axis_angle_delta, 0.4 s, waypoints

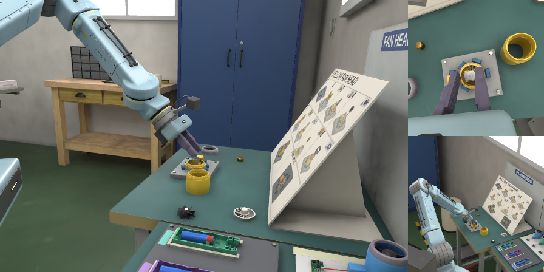R 581 99 61, 58 -38 -72, -55 -84 0, 27. Base. Camera 378 -584 298, 31 91 -27, 95 -31 3

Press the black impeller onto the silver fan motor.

position: -0.8 -2.0 4.1; rotation: 0.21 0.77 0.60 0.9
base: 0.0 0.0 0.0
